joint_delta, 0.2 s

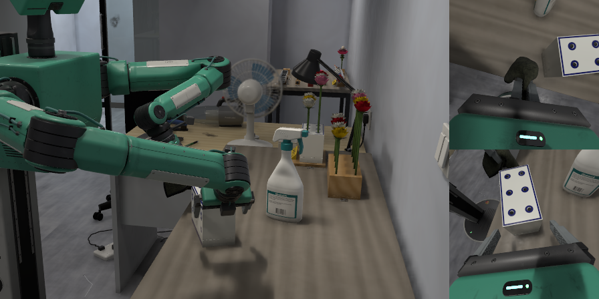R joints 94 40 -110 83 -37 66 -92, 612 -137 105, -29 64 -71, 90 43 2, 110. L joints 94 26 -104 134 -122 94 121, 450 78 103, 48 10 -87, 21 -98 0, 9. Torso joints 584. Base. Camera 930 -1322 630, -24 93 -29, 97 26 1

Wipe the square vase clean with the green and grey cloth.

R488492498509493479504500 L491443498507492533548496 B500500500
